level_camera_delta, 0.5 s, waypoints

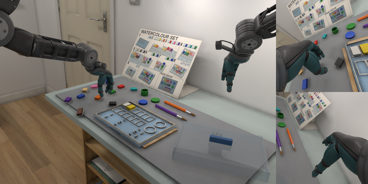R 338 328 840, 0 100 -1, 19 1 98, 96, tips 15 -12 123, 21 106 124, 4 106 125, -13 107 122. L -135 449 1000, 0 100 -1, -44 -1 -90, 36, tips 14 -21 124, 23 -73 126, 6 -72 125, -10 -40 65. Base. Camera 507, 1 41 91, 100 -3 0

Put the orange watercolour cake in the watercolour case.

R500500500 L463510526500489501501t500500500i500501500m500499500r500500500 B500500500
